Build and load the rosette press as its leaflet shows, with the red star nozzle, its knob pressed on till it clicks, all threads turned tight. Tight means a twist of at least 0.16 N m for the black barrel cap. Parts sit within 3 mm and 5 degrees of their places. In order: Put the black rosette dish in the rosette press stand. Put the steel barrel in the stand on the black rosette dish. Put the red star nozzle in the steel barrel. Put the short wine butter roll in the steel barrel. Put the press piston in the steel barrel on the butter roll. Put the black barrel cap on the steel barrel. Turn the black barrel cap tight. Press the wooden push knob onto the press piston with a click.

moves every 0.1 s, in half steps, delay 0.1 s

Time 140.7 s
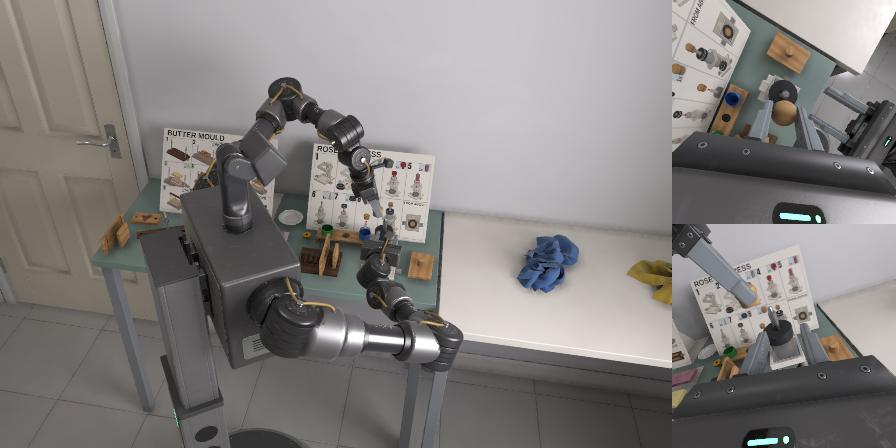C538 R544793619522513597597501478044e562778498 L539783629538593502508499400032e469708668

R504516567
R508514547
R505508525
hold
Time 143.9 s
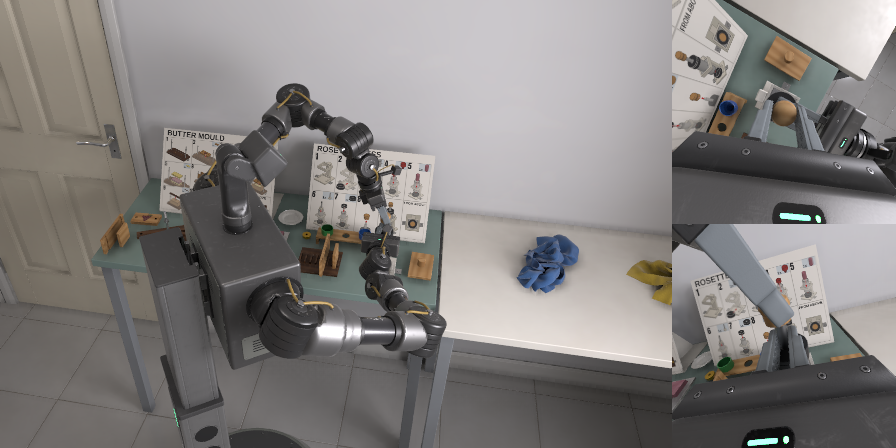C538 R545797632520509598598500480013e557781507 L545789629538593503508500400032e474712666

L500512500
L500514500
L500516500
L500520500
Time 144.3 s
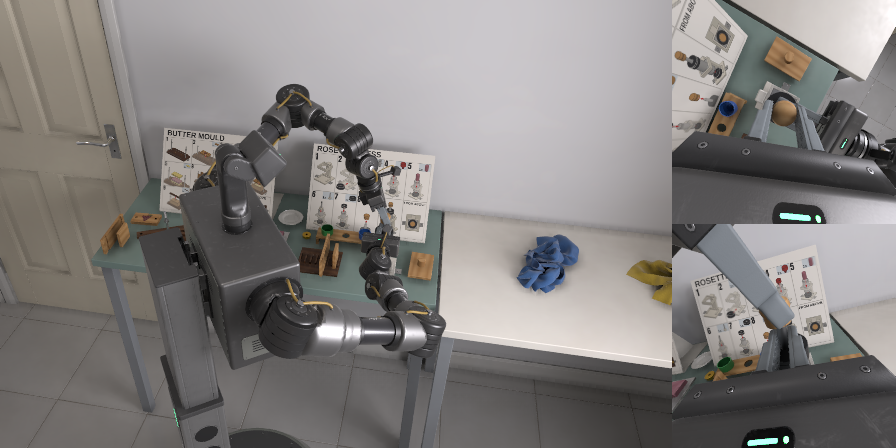C538 R545798632520509598598500480013e557781507 L545789629538592503508500400032e474713666

L502522501
L500522500
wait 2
L499514502
L499506502
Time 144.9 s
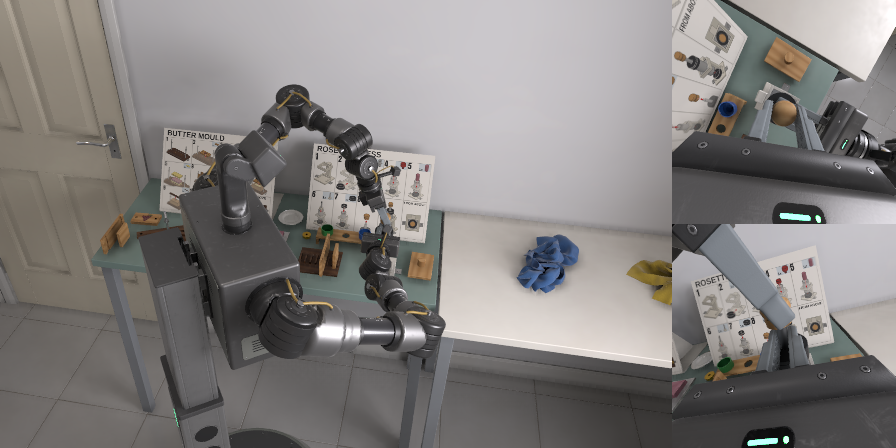C538 R545798632520508598598500480013e557781507 L545789629539592503508500400032e474713667

L499500502
L500492500
hold
L500492500
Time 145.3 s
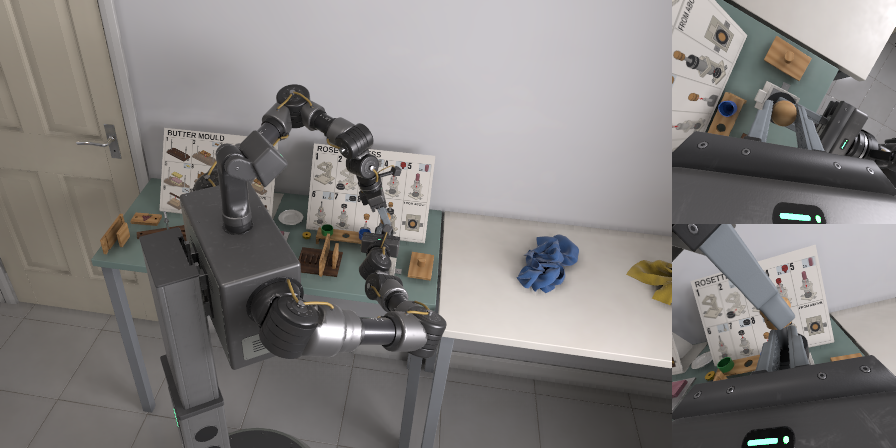C538 R545797632520509598598500480013e557781507 L545789629538593503508500400032e474713666

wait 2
L500492500
R500508500496500500540 L500494500500500500532
R500508500496500500540 L500498500
R498508499498500499540 L498502499
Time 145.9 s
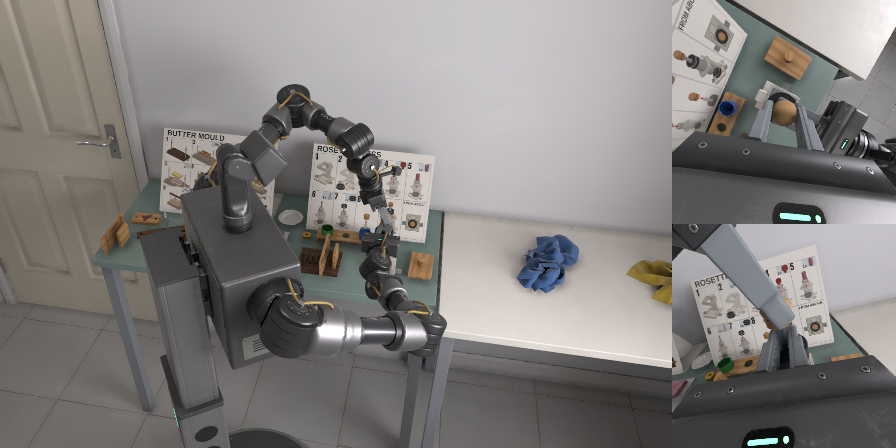C538 R545797632520509598598500480013e558780507 L545789629537593503508500400034e475713666

R501508498498500499538
hold
hold
R498504495 L499496502
